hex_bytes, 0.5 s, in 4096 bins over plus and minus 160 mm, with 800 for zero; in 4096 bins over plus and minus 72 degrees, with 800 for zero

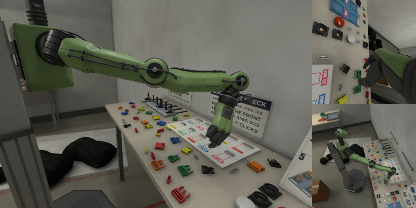R 206 301 491, -33 89 30, -23 23 -95, 21, tips 15 22 124, 15 72 126, 6 43 74, -10 41 66. Base. Camera 439, 0 32 95, 100 -1 0

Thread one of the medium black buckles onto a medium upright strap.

8648468D07A8834808ACE7FF7A88008018518008008008008008008008018007FF
